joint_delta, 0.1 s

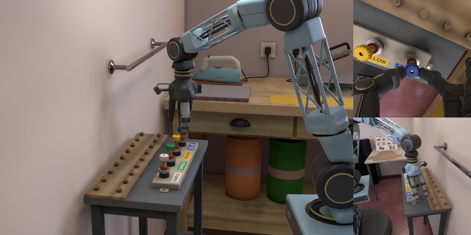R joints 5 14 -39 105 9 65 33, 500 -360 83, -1 0 -100, 15 -99 0, 19, tips 0 -23 175, 30 107 171, 0 20 177, -30 106 172. Torso joints 273. Camera 495 1294 607, 2 -96 -28, -100 -2 0

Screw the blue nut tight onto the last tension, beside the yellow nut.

R500502501496503502504485t500520491i500500499m500468484r500502499
